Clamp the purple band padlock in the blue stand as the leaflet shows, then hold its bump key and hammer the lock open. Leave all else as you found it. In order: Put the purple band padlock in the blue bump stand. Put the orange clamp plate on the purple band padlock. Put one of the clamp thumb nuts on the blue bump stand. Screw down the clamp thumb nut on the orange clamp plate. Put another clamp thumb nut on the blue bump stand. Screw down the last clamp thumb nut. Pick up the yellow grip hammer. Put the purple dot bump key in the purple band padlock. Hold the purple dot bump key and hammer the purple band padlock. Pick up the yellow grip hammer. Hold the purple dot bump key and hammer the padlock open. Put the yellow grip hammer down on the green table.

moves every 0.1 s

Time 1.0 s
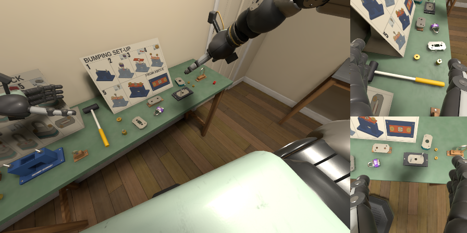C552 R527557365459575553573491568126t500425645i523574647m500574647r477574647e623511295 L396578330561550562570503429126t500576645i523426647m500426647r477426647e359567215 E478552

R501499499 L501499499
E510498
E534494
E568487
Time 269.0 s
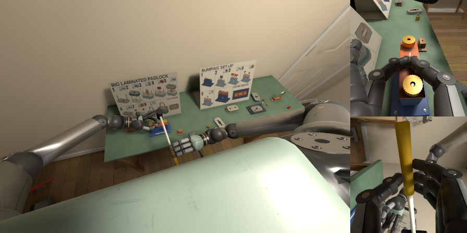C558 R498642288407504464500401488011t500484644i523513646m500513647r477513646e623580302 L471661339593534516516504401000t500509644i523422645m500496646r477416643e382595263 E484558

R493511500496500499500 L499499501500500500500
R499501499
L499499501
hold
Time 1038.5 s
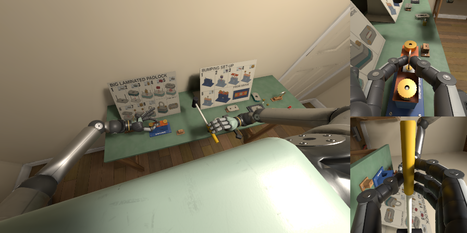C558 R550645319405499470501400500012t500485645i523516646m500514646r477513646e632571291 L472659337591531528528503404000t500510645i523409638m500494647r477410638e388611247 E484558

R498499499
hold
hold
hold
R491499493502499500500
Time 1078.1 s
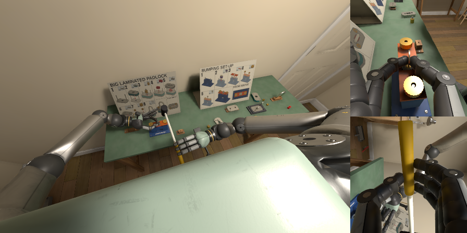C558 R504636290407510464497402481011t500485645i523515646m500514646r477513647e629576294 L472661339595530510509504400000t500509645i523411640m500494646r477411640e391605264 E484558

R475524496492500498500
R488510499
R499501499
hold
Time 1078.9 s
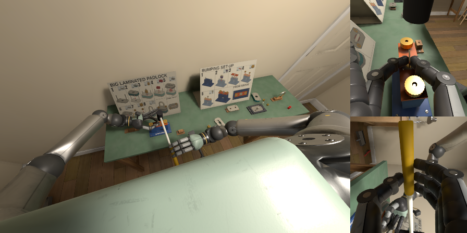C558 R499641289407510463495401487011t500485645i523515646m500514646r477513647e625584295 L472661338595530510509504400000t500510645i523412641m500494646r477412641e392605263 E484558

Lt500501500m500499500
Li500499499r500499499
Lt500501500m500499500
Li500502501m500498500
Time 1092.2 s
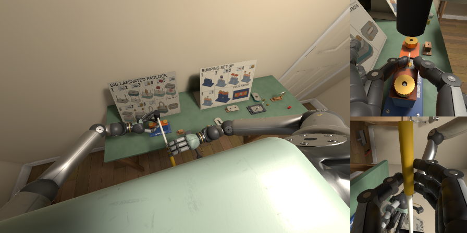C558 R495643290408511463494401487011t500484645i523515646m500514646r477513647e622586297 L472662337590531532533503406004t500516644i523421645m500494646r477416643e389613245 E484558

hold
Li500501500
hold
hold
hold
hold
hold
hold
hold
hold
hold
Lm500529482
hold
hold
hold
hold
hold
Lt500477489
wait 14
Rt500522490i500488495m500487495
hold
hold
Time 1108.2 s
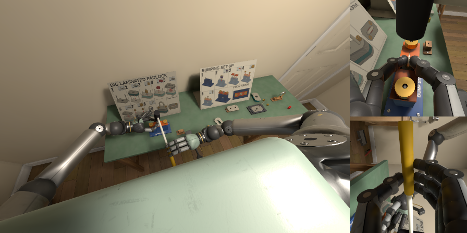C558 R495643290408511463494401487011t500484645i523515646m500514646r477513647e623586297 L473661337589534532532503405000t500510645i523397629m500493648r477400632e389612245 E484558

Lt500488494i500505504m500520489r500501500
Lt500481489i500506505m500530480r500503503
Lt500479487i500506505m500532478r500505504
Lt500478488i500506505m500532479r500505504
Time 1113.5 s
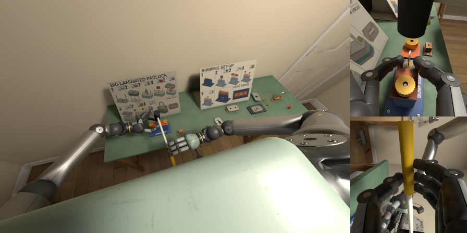C558 R495643290408511463494401487011t500484645i523515646m500514646r477513647e623586297 L472661337590530533533503406013t500516645i523397629m500485647r477398629e389613244 E484558

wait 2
Lt500497500m500504500
Lt500495500m500506500
Lt500495500m500506500
Lt500495500m500506499
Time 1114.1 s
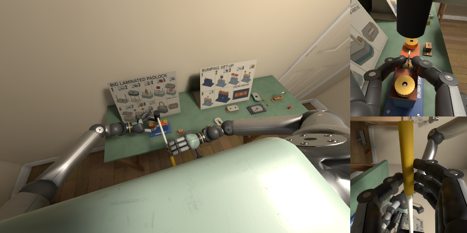C558 R495643290408511463494401487011t500484645i523515646m500514646r477513647e623586297 L472661337590530533533503406005t500513645i523397629m500490647r477398629e389613244 E484558

Lt500495500m500506499
Lt500495500
Lt500499499m500502499
Lt500497498i500502501m500507497r500503503
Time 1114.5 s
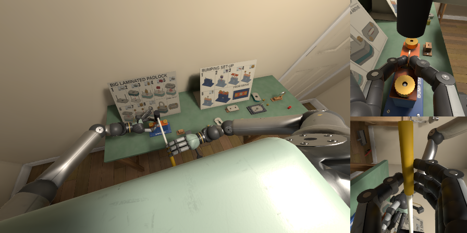C558 R495643290408511463494401487011t500484645i523515646m500514646r477513647e623586297 L472661337590530533533503406000t500509645i523397629m500493647r477398629e389613244 E484558

Lt500496497i500505505m500509495r500506505
Lt500495498i500506505m500509496r500506505
Rt500523489r500490496 Li500506505r500506505
Lt500495498i500506505r500506505
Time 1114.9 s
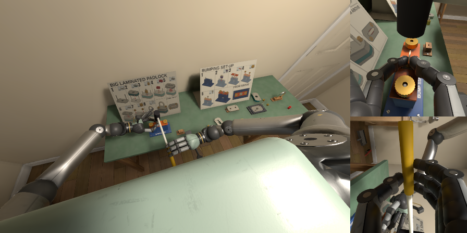C558 R495643290408511463494401487011t500484645i523515646m500514646r477513647e622586297 L472661337590530533533503406000t500509645i523403634m500494646r477404634e389613244 E484558

Li500507505r500507505
L500500500500504500500
L500500501500512500500
L499500502500517500500i500503502r500504502
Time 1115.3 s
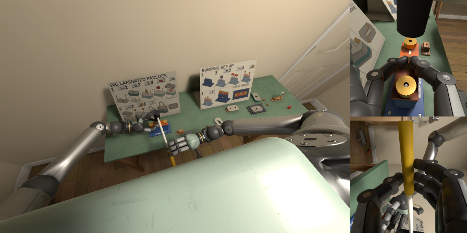C558 R495643290408511463494401487011t500484645i523515646m500514646r477513647e623586297 L472661338592530525526503403000t500509644i523410639m500494646r477410639e390611250 E484558

L500500503500517500500
L499499502500513501500i500503502r500504502
Li500501501r500505502
hold
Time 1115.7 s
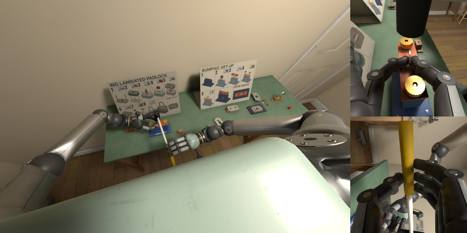C558 R495643290408511463494401487011t500484645i523515646m500514646r477513647e622586296 L472661338595531508508503400000t500510645i523413641m500495646r477415642e392605264 E484558

L500499498500500500500i500499499m500507497
L500499499t500494498i500497498
hold
R503485498505501501500
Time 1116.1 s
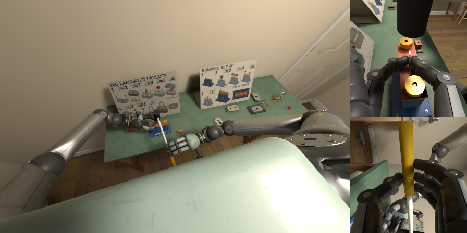C558 R495643290408511463494401487011t500484645i523515646m500514646r477513647e623586297 L472661338595531508507503400000t500510645i523412640m500494646r477418643e392605264 E484558

R509460494513501503500
R501436492520501506500
R480421493526500508500
R474451494
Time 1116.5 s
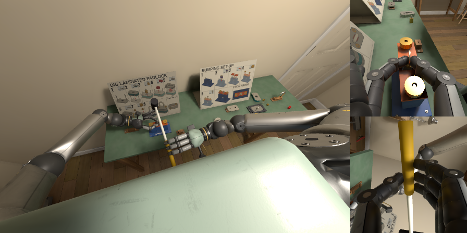C558 R493619288406513468500408461011t500484645i523515646m500514646r477513647e629574295 L472661338595531508508503400000t500510645i523409639m500494646r477418643e392605264 E484558

R487510495497500500500
R503562500480500494500t500522489i500491497r500487496e485528505
R515588507471500491500e481534505
R521598512468500489500
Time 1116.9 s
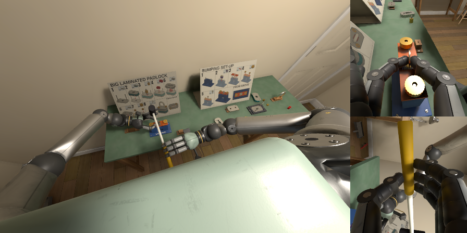C558 R493638289407512465494402482011t500485645i523515646m500514646r477513647e624584297 L472661338595531508508503400000t500510645i523409639m500494646r477418643e393605264 E484558

R523566510479500492500
R525487503504500501500
R528422497525501508500i500495498r500482492
R512437492520500506500i500492497r500486494
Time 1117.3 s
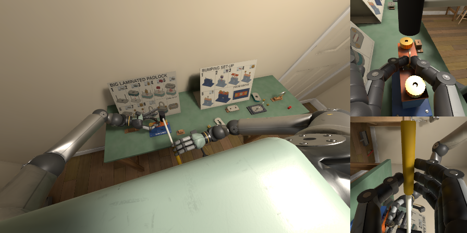C558 R504638291407512465494402483011t500485645i523516646m500514646r477512647e629577293 L472661338595530508507503400000t500510645i523409639m500494646r477418643e392605264 E484558

R485502491500500499500i500487495r500491496
R476530495490500497500i500489495r500488495
R485519498
R497503499
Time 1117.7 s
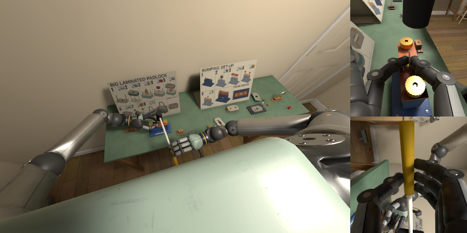C558 R498642289407512464492401487011t500485645i523516646m500514646r477513647e626583295 L472661338595530508507503400000t500510645i523409639m500495646r477418643e393605264 E484558

hold
Lm500506498
hold
R499494499502500501500
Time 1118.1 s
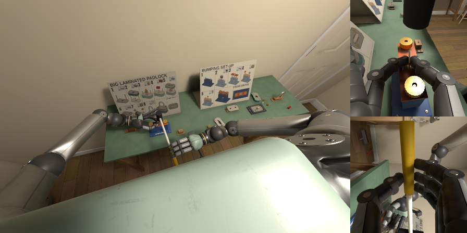C558 R499642289407512464492401486011t500485645i523516646m500514646r477513647e625583295 L472661338595531508508503400000t500510645i523409639m500494647r477418643e392605264 E484558

R501474498509500505500
R499450497518500509500
R484430497525500510500
R473435496522500508500e501485508
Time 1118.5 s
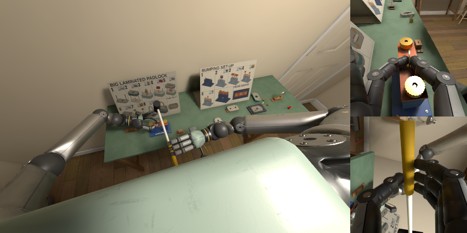C558 R496622288406511467502407464011t500485645i523516646m500514646r477513647e629575294 L472661338595531508508503400000t500510645i523409639m500494647r477418643e392605264 E484558

R482490495503500502500
R497551497483500495500
R511587503472500491500
R518595511469500490500
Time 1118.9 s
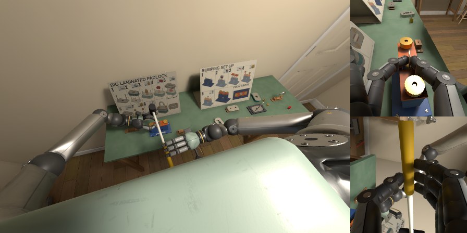C558 R494636288407510465498402479011t500485645i523515645m500514646r477514647e625584296 L472661338595531508508503400000t500510645i523409639m500494647r477418643e393605264 E484558

R520588513471500490500
R521521505493500497500
R524445497518500505500i500496500m500485494r500480493
R521418493526501507500
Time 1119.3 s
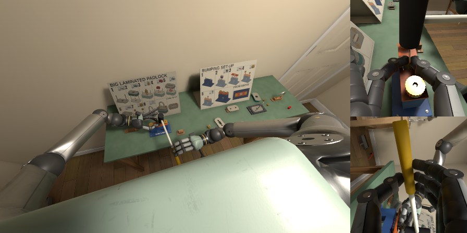C558 R503646291407509464494401491011t500485645i523516646m500514646r477513647e625584294 L472661338595530508507503400000t500510645i523409639m500494647r477418643e392605264 E484558

R499463491512500503500i500489497r500489496
R480515492495500498500i500487495r500490496e485521510
R481522497493500498500
R492508500
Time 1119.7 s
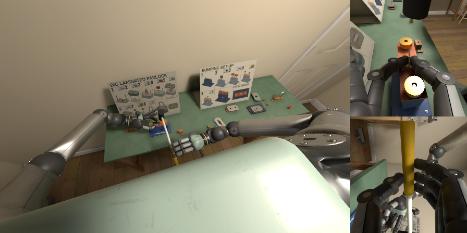C558 R499641289407510465495401485011t500485645i523516646m500514646r477513647e626583295 L472661338595531508508503400000t500510645i523409639m500494647r477418643e392605264 E484558

R499500499500500500500
R501499497
Lt500495498m500504498
Lt500499499m500501499
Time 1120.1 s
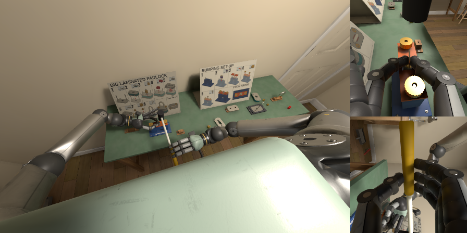C558 R499642289407510465495401486011t500485645i523515646m500514646r477513647e625583295 L472661338595531508508503400000t500510645i523409639m500494647r477418643e392605264 E484558

Lt500501500m500500499
Lt500501500m500499500
Lt500501500
Lt500501500m500499500
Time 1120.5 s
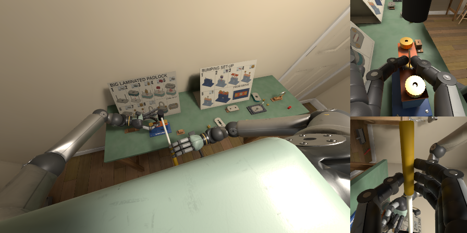C558 R499642289407510465495401486011t500485645i523515646m500514646r477513647e625583295 L472661338595531508508503400001t500511645i523409639m500493647r477418643e392605264 E484558

Lt500504500m500497500
Lt500507500i500496497m500493500r500492496
Lt500505500i500494496r500486492
Lt500502500r500485491
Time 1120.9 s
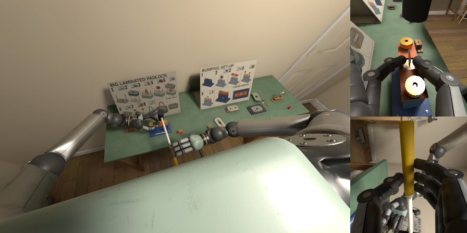C558 R499642289407510465495401486011t500485645i523515646m500514646r477513647e625583295 L472661338595531508508503400011t500516645i523407637m500487647r477411639e392605264 E484558

Li500495496r500489492
Li500494495r500493494
L500499498500498500500i500494494r500496497
L500500497500492500500i500495496
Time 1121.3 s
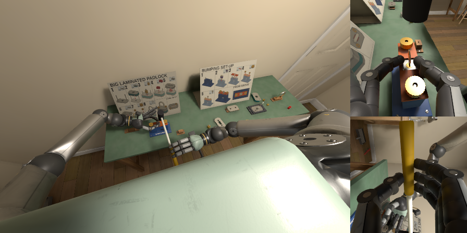C558 R499642289407510465495401486011t500485645i523515646m500514646r477513647e625583295 L472661338595531509509503400013t500517645i523401632m500486647r477402633e392605263 E484558

L500500496500486500500
L500499494500483500500
L499499495500484500500
L499499497501490499500r500499499
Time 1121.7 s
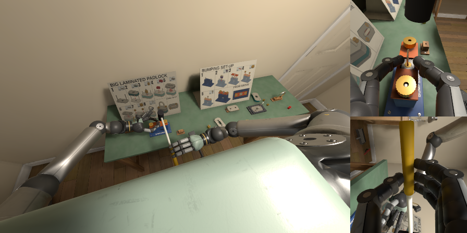C558 R499642289407510465495401486011t500485645i523515646m500514646r477513647e626583295 L472661337590531529530503405013t500516645i523397629m500486647r477398630e390612246 E484558

hold
hold
L500499500500500500500
L500498499500500501500
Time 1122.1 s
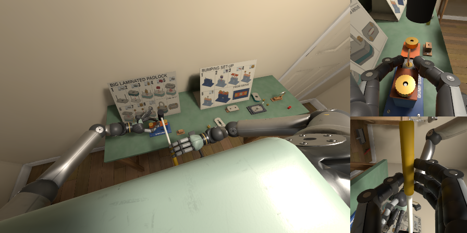C558 R499642289407510465495401486011t500485645i523515646m500514646r477513647e625583295 L472661337590530532533503406013t500516645i523398629m500486647r477397629e389613244 E484558

L501495499499500503500
L502493500499500504500
hold
hold
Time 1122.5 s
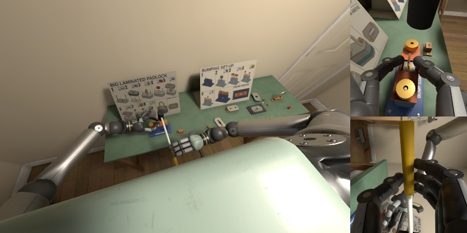C558 R499642289407510465495401486011t500485645i523515646m500514646r477513647e625583295 L473659338588534532533504406013t500516645i523398629m500486647r477397629e389612245 E484558

hold
L500499498
hold
hold
hold
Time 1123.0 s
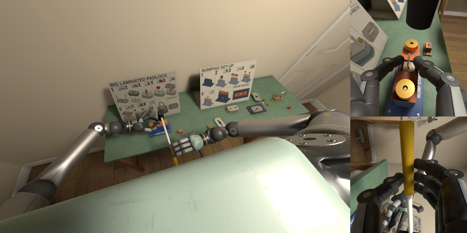C558 R499642289407510465495401486011t500485645i523515646m500514646r477513647e625583295 L473659337588534532533504406013t500516645i523398629m500486647r477397629e389612244 E484558

Lt500496500m500504500
Lt500494500m500505500
Lm500505500
Lt500494500m500505500
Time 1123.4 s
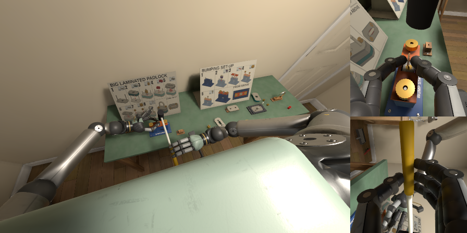C558 R499642289407510465495401486011t500485645i523515646m500514646r477513647e625583295 L473659337588534532533503406003t500511645i523398629m500490647r477397629e389612244 E484558

Lt500494500m500505500
Lt500498499m500502499
Rt500521490 Lt500491495i500501501m500513493r500503502
Lt500483490i500504504m500525485r500506505
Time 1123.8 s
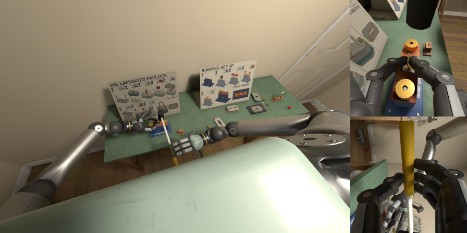C558 R499642289407510465495401486011t500485645i523515646m500514646r477513647e625583295 L473659337588534532533503406000t500508645i523398630m500493646r477399630e389612244 E484558

Lt500478487i500507506m500532479r500506505
Li500507506m500531480r500506505
Lt500480489i500507505r500506505
Li500507505r500507505
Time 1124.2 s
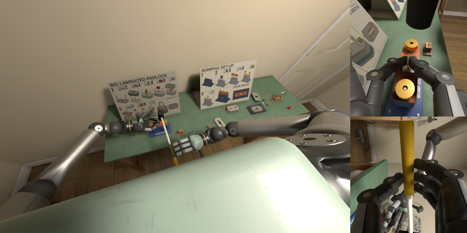C558 R499642289407510465495401486011t500485645i523515646m500514646r477513647e625583295 L473659337588534532533503406000t500507644i523407637m500494645r477406636e389612244 E484558

Lr500507504
L500499499500501500500i500507504r500507504
L500500499500503500500r500507504
L500500499500503500500i500505503r500507504
